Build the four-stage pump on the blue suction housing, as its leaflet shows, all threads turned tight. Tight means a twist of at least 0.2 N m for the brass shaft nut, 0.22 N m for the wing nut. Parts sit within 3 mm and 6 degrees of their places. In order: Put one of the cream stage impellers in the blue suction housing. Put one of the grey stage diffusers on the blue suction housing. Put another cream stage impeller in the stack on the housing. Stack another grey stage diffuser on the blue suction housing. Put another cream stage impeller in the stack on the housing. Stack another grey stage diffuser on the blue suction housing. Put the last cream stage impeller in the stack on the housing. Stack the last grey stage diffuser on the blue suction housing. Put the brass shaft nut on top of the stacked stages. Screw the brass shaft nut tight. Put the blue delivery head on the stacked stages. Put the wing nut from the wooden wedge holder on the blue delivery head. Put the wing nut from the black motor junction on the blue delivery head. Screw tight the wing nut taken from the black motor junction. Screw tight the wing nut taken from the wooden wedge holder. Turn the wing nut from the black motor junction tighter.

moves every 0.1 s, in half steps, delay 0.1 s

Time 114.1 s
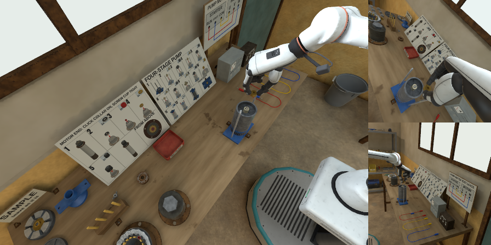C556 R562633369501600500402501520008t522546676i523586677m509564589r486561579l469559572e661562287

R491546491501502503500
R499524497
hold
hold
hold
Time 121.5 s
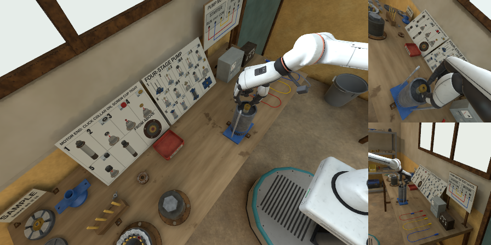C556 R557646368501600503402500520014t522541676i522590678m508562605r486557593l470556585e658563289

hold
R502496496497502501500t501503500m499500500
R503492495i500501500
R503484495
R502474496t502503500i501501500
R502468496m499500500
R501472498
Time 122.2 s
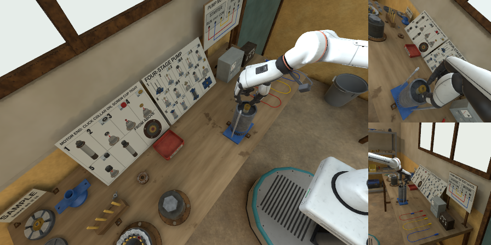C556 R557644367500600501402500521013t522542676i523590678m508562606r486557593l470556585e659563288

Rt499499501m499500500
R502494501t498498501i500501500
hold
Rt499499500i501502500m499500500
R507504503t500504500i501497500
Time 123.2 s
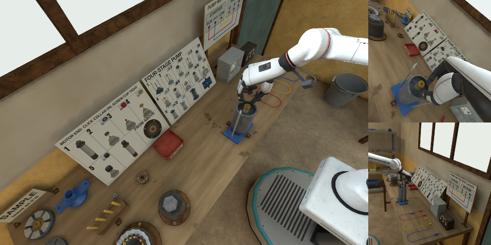C556 R561646370500600499402500521006t522547676i525587678m506562605r486557593l470556585e659563289

R476504471t500503499i501498499m499500500r500500499l500500499
R478498457t500505499i501495499m499500497r500501497l500500497
R488498446t504513496i502490497m499500495r500500496l501501496
R501498445r500500496l501501496
R512498459t513505500i500507502m499500503r500500503l500500503
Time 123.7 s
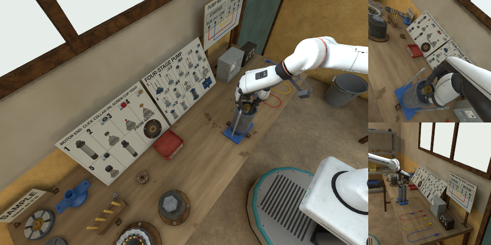C556 R558647362501600500402501521007t512542677i528578675m504562601r486557590l470556581e660562287

R522496490t508502500m499500503r500500503l500499504
R527498522t501493502m499500503
R523498544t499496501i500503501m499500502r500500502
R513500552t498497501
R501502554
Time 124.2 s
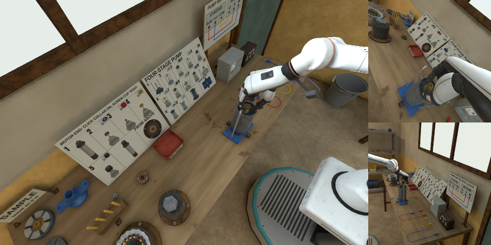C556 R561647363499600499402499521010t523547676i529594680m503562605r486557593l470555584e663562284

R490502535t499500500i498491498
R479498503i498492499m499500501
R475498477i500498500
R479498455i502500500m498500501
R490498447
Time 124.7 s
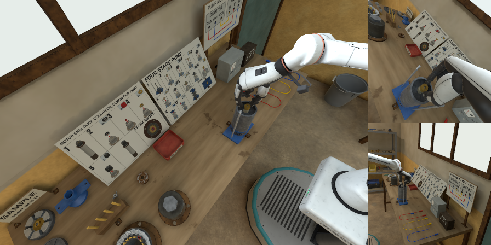C556 R558647367500600500402500521009t517543677i528586679m503562605r486557594l470555584e658563289

R502498448t507506500m498500500
R514498465t507510499i501501500
R526498492t503505499i500502500
R528500520t500500499i499503501
R523500544t499497500
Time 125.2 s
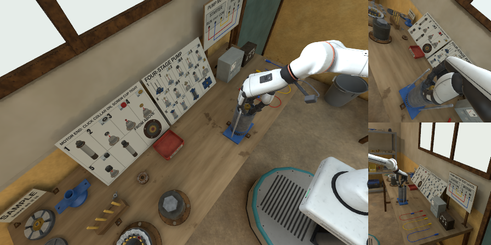C556 R560647359500600500402500521003t523549676i531585678m501562606r486557594l470555584e664562283

R511500552i500501500
R499502553i498497499
R489502537i497491497
R480498506i497492498r499500500
R475498477i500497499
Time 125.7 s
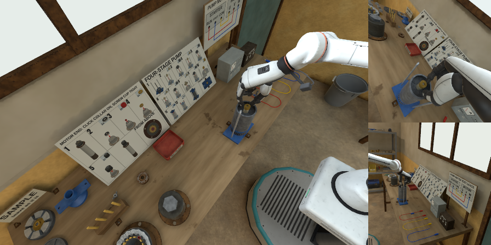C556 R560647369500600499402500521007t522547676i530588678m501562605r486557594l470555584e659563289

R479498455i501499500
R490498447
R502498448t507506500
R513498467t507510499
R526500492i499501500
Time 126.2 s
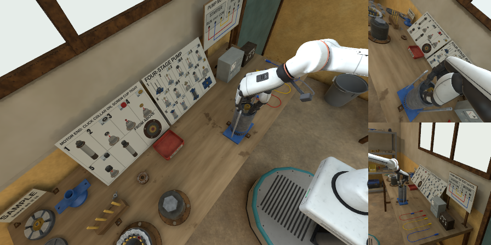C556 R558647359500600500402500521007t521545677i531585678m501561605r485557594l470555584e662562285

R529502518t500501500i498501501
R524500542t499498500
R513500552t499497500i500499500
R500500553t499498500i498495499
R495500539i497490497m499500500
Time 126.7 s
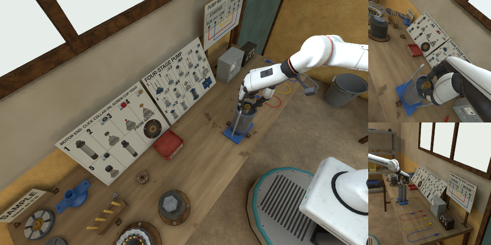C556 R562647366499600499402500521010t522547676i532594680m501562605r485557594l470555584e661562286

R496500518i497491497
Ri499496499
Ri501499500r499500500
Rt497498501
R496498498i500499500
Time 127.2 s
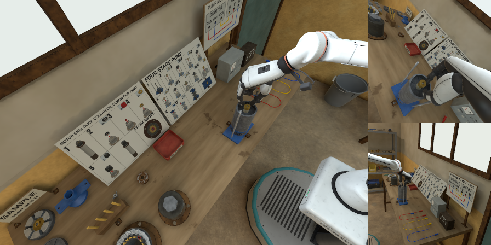C556 R561647370500600499402500521005t523548676i531587678m501561605r484557594l469555584e659563290

R484498488i499500500r499500500
R477500474t497498500l501500500
R479498455t500500499
R490498447
R504498449t508506499
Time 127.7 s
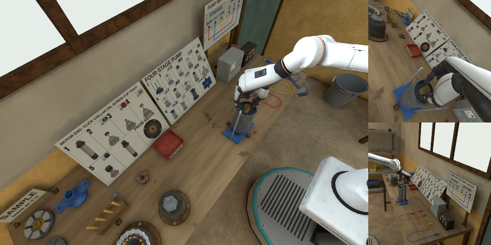C556 R557647364501600500402501521015t514538677i531588678m500561605r483557594l469555585e659563288

R514498465t508510499
R526500492i498501500
R528502520t500501500i497501501
R524500542i498500500
R513500552t499497501i500499500
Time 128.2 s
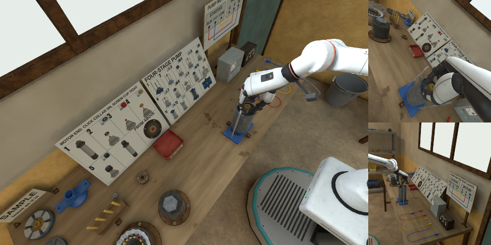C556 R562647361500600500402500521006t522548676i530589679m501561605r483557594l469555585e664562283

R500500551i499495498
R488500534i497490498
R478498505t499499500i497490498
R474498479i499496500
R480498458i500498500
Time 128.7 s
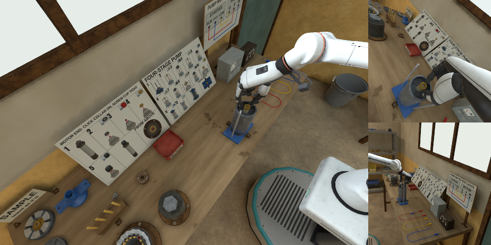C556 R558647368500600499402500521007t521546677i530588679m500560604r483557594l469555585e658563290

R491498445m500501501
R503498446t507506499i500498499
R513498467t507510498
R525500494t503504499i499500500
R529502518t500501500i497501500
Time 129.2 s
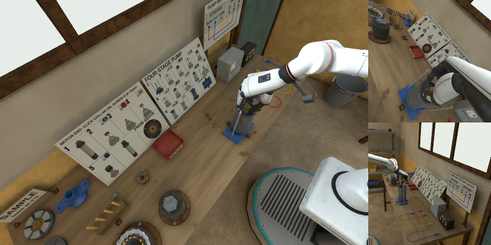C556 R559647358500600500402500521005t522547676i531586678m500561604r483557594l469555585e663562284

R524500542t499498501i498500500m500501501
R511500552i500499500
R499500553i499495499m499501501
R490500535i497490498
R478498505t499499500i497491498
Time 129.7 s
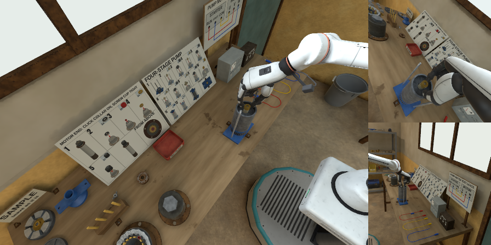C556 R561647369500600499402500521007t523548677i531590679m500561604r483557594l469555585e660562288

R473498477i499496499
R481498456i500498500m500501501
R491498445
R502498448t508505500
R513498467t507509498
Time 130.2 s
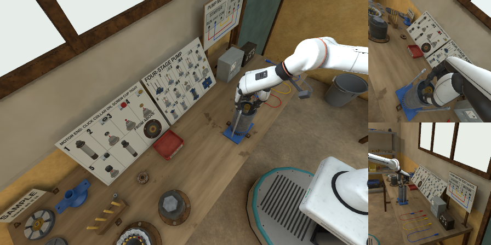C556 R557647361500600500402500521012t518540678i531587679m500560604r483557594l469555585e660562287

R526500492t503505499i499500500
R529502518t500501500i498500500
R524500542
R513500552t498497501i499499500
R500500551i499495498m499501501
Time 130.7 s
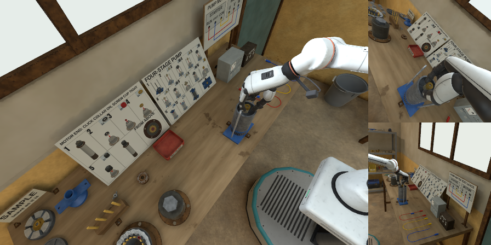C556 R562647363499600499402499521009t522547677i531594680m501561604r483557594l469555585e663562284

R488502534t499499500i497490497
R478500505i497491497
R475498477i499497499
R480496458i500499500
R487498452
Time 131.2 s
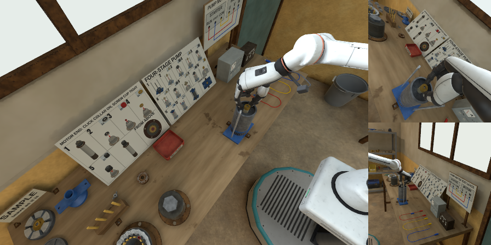C556 R558647367500600500402501521009t517543677i531587678m500561604r483557594l469555585e658563289

R492498465t507506499
Rt508510498i500499500
Rt505511498i499500501
Rt503511498i498500501
Rt501511498i496501501
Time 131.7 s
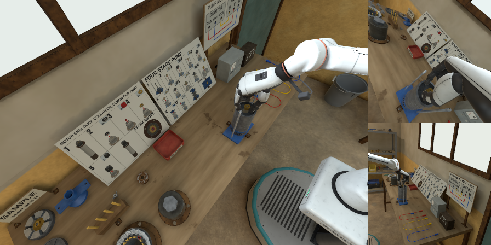C556 R556647361500600500402500521010t524542677i531586678m500561604r483557594l469555585e661562287

Rt500510497i496501500
R501500498t499510497i496501500
R507500486t498509498i495501500m500501501
R515500478t497507498i495501500
R524500491t496503499i494501500
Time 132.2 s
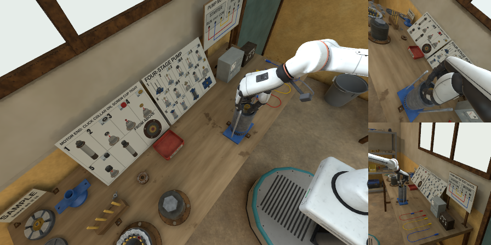C556 R557647359500600500402500521000t524552675i528587678m501560603r483557594l469555585e662562285

R529500514t498495501i495499499m499501502
R526498539t499493502i500499500
R516498552i503499500m499501502
R504500557t500497501i502496499
R493502543i499491497m499501501
